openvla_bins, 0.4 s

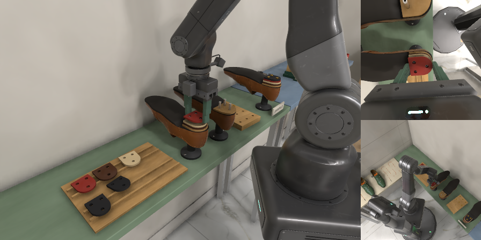R 50 -16 743, 1 87 49, 70 34 -63, 60. Camera 519, 0 -86 -50

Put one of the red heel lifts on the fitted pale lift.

128 131 132 128 128 128 116
